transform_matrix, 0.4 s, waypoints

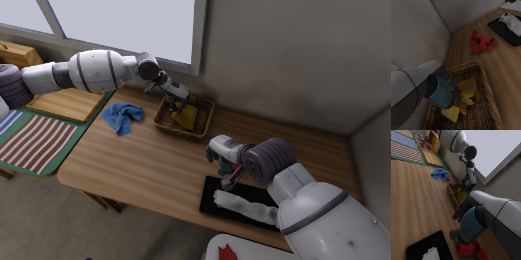R 611 -194 192, 0 0 -100, 59 81 -1, 31, tips 21 32 153, 30 84 155, 6 84 155. L 833 86 94, 0 0 -100, -53 84 0, 0, tips 20 -44 154, 30 -62 155, 6 -64 154. Base. Camera 313 -221 777, 54 22 -81, 46 -89 7
right matrix: -0.806 0.592 -0.004 0.611 0.592 0.806 -0.004 -0.194 0.001 -0.006 -1.000 0.192; gripper: 0.031; thumb: 0.021 0.032 0.153; index: 0.030 0.084 0.155; middle: 0.006 0.084 0.155
left matrix: -0.845 -0.535 0.001 0.833 -0.535 0.845 -0.001 0.086 0.000 -0.002 -1.000 0.094; gripper: 0.000; thumb: 0.020 -0.044 0.154; index: 0.030 -0.062 0.155; middle: 0.006 -0.064 0.154
base: 0.000 0.000 0.000

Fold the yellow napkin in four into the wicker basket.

right matrix: -0.806 0.591 -0.007 0.611 0.591 0.806 -0.005 -0.194 0.002 -0.008 -1.000 0.192; index: 0.030 0.083 0.155
left matrix: -0.845 -0.534 0.000 0.834 -0.534 0.845 -0.001 0.087 0.001 -0.001 -1.000 0.094; thumb: 0.023 -0.062 0.148; index: 0.029 -0.052 0.151; middle: 0.007 -0.060 0.153
